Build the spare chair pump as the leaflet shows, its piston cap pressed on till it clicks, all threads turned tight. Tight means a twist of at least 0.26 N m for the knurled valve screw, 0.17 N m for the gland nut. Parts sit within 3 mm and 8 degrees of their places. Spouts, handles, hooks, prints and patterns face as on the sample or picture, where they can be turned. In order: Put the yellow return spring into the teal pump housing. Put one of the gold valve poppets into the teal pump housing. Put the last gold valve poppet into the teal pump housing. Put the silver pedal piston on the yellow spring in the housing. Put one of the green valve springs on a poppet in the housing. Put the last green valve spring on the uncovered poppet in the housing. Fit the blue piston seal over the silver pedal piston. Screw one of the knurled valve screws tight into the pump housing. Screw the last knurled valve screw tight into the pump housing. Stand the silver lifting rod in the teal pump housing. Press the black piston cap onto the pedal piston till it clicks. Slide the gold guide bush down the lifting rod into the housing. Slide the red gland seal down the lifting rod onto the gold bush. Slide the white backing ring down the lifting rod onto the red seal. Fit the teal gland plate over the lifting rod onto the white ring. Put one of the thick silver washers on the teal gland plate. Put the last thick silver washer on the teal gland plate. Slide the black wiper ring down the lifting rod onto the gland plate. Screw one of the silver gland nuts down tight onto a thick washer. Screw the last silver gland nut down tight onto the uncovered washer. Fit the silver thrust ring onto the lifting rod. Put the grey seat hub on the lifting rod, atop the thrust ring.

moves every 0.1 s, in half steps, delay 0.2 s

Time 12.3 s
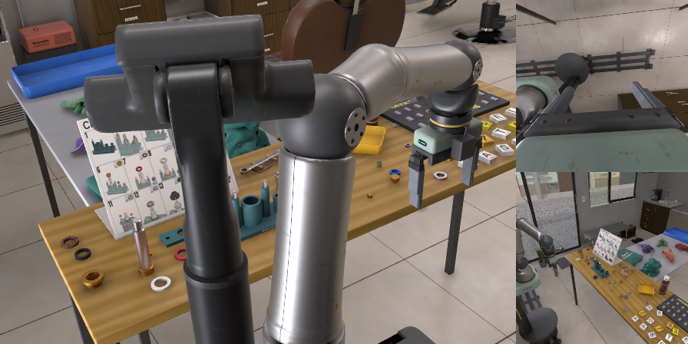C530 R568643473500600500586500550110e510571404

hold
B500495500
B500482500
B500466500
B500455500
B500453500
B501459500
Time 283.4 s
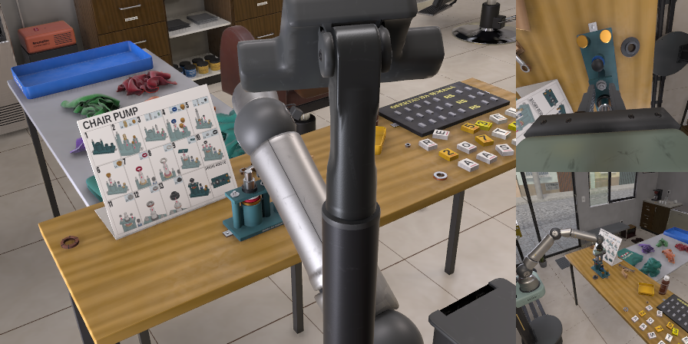C530 R489682559500600500541500409025e493605470

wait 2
R500500500
hold
B500499500
B500495500
B500489500
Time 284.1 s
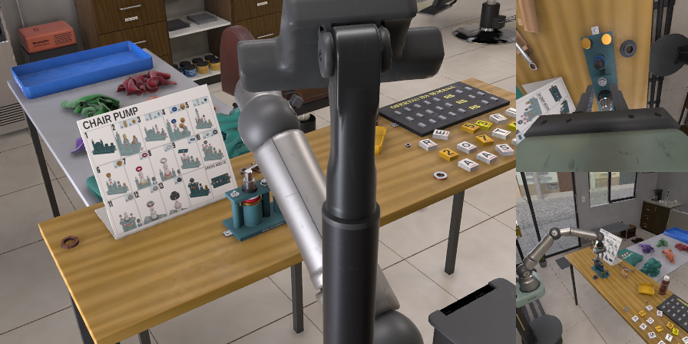C530 R490676560500600500543500410031e495604470

B500481500
B500473500
B500465500
B500458500
B500453500
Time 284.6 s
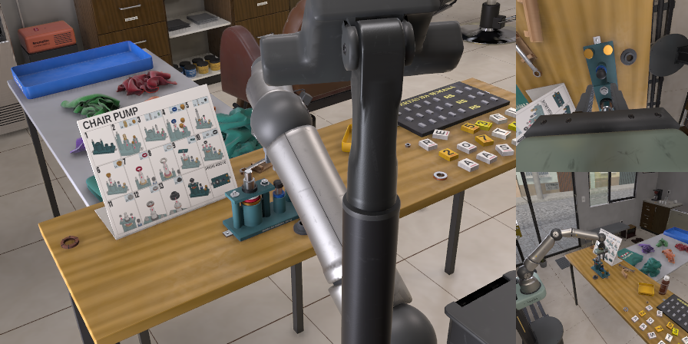C530 R497676564500600501543500410031e501604474

B500447500
B500442500
B500438500
B500435500
B500433500
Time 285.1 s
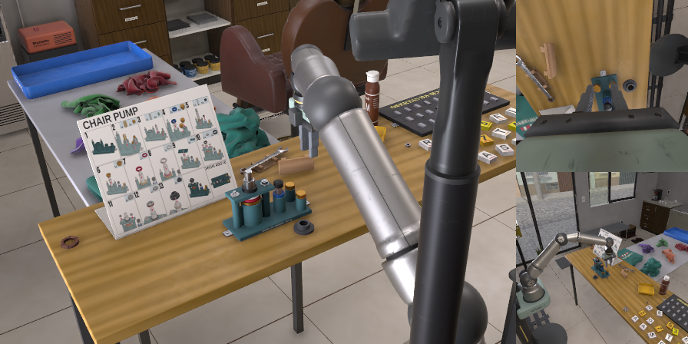C530 R520676577500600500543500410031e525604488

B500431499
B500431499
B500431500
B500432500
B500434500
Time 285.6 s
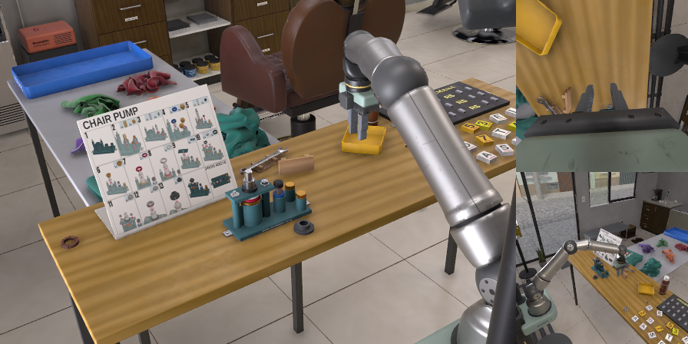C530 R553676597500600500543500410031e557604507

B500437500
B500441500
B500445500
B500451500
B500457500
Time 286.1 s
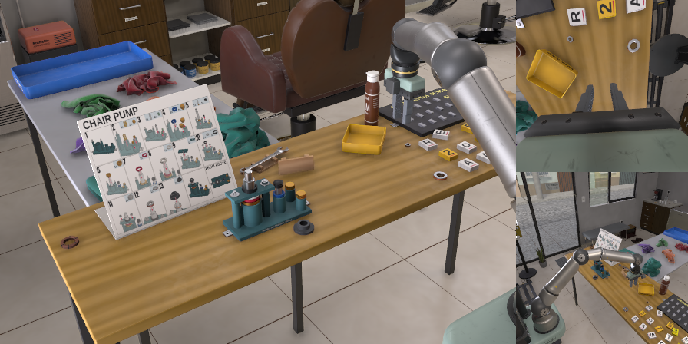C530 R584676615500600500543500410031e588604525

B500464500
B500470500
B500478500
R499500499 B500486500
hold
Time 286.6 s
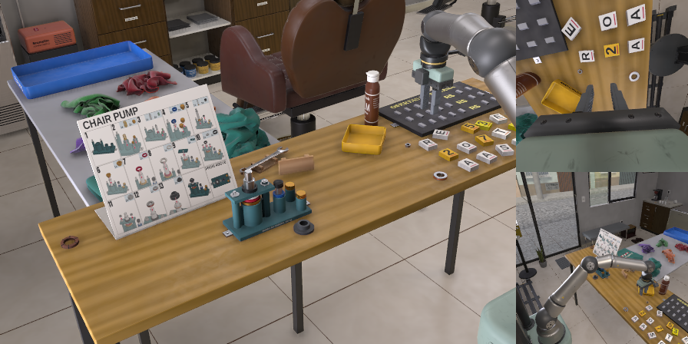C530 R603676626500600500543500410031e608604537

hold
hold
hold
hold
hold
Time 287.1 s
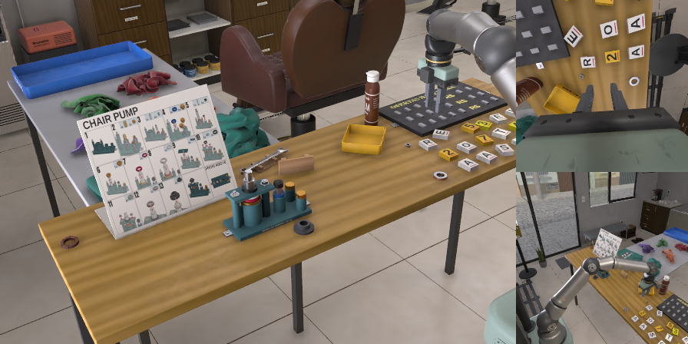C530 R606676628500600500543500410031e611604538

R499502501500496500500
R497504503500492500500
R496506504500486500500
R496510504500478500500
R495514509500470500500
R492516509500466500500
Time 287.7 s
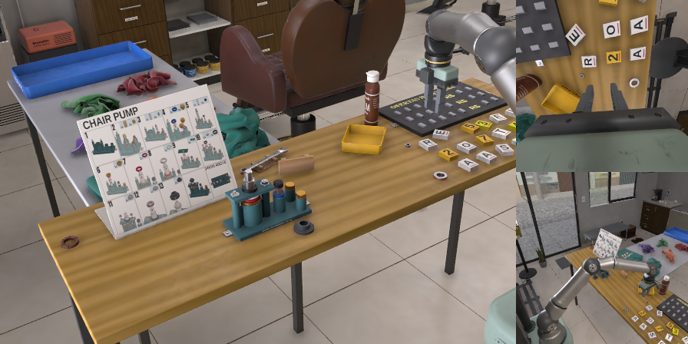C530 R606677629500600500548500412031e611605539

R492516509500464500500
R492514509500464500500
R492516512500464500500
R492518512500464500500
R493516510500464500500
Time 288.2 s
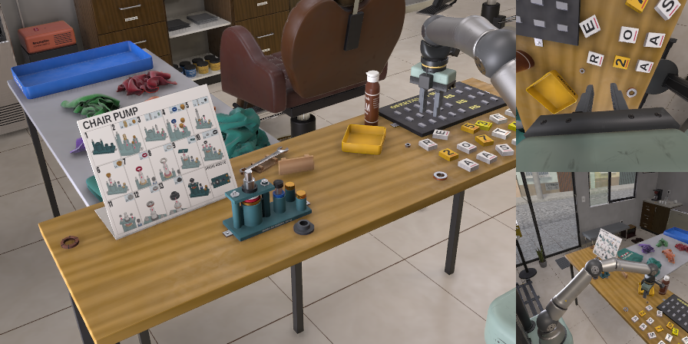C530 R604681631500600500573500432031e612607542

R492516509500464500500
R490516510500464500500
R492516512500464500500
R493516510500464500500
R492516509500462500500
